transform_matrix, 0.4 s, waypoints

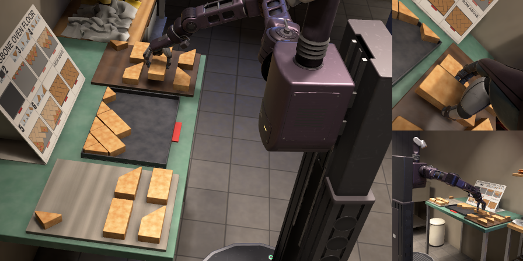R 363 -524 873, 0 1 -100, 98 -18 0, 49, tips 13 8 105, 20 69 105, 6 70 105, -8 34 50, -18 33 45. Base. Camera 424 962 1876, -11 -75 -65, -99 7 8
matrix: 0.177 0.984 0.004 0.363 0.984 -0.177 0.005 -0.524 0.006 0.003 -1.000 0.873; gripper: 0.049; thumb: 0.013 0.008 0.105; index: 0.020 0.069 0.105; middle: 0.006 0.070 0.105; ring: -0.008 0.034 0.050; little: -0.018 0.033 0.045
base: 0.000 0.000 0.000

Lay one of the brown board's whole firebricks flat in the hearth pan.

matrix: 0.030 1.000 0.003 0.407 1.000 -0.030 0.007 -0.457 0.007 0.003 -1.000 0.883; gripper: 0.035; thumb: 0.014 0.029 0.102; index: 0.019 0.058 0.104; middle: 0.005 0.058 0.103; ring: -0.008 0.035 0.047; little: -0.018 0.034 0.044
